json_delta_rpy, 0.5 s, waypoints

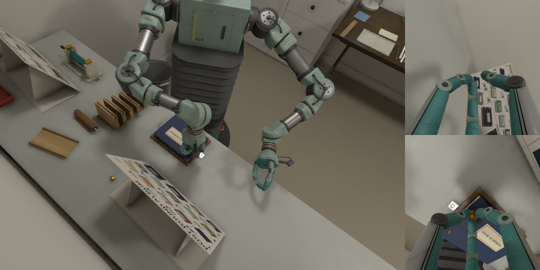R 514 -5 61, 0 0 -100, -30 -96 0, 12, tips 0 -13 146, 13 8 146, -12 7 146. L 643 285 89, 98 -17 -8, 11 16 98, 12, tips 0 27 147, 8 -4 147, -5 -3 145. Base. Camera 1060 -15 968, -57 4 -82, -10 99 12

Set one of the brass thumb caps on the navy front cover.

{"right": {"position": {"x": -0.6, "y": -0.7, "z": -12.1}, "grip": 0.00, "thumb": {"thumb_x": 0.0, "thumb_y": 10.5, "thumb_z": -4.9}, "index": {"index_x": -13.2, "index_y": -6.9, "index_z": -7.4}, "middle": {"middle_x": 13.9, "middle_y": -8.1, "middle_z": -9.0}}, "left": {"position": {"x": 0.1, "y": 0.0, "z": -0.1}, "rotation": {"roll": 0.1, "pitch": 0.0, "yaw": 0.0}, "grip": 0.07, "index": {"index_x": -1.6, "index_y": 0.0, "index_z": -0.5}, "middle": {"middle_x": 1.3, "middle_y": 0.2, "middle_z": -0.5}}, "base": {"forward": 0.1, "left": 0.0, "turn_left": 0.0}}
